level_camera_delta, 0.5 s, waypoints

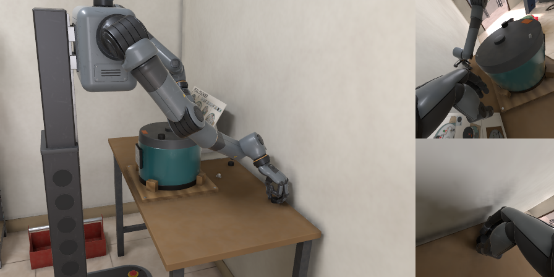R 284 663 1274, 0 100 0, 84 0 -55, 21, tips 17 27 124, 25 64 125, 6 65 125, -13 40 67. L -87 481 1633, 0 100 0, -52 0 85, 29, tips 17 -24 123, 26 -70 125, 6 -69 124, -13 -40 67. Base. Camera 682, 1 33 94, 100 -5 0

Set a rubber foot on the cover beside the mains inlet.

R500500500500500500483t502514496i500493499m500494498r500500497 L500500500500500500501t500500500i500501500m500500500r500500500 B500500500
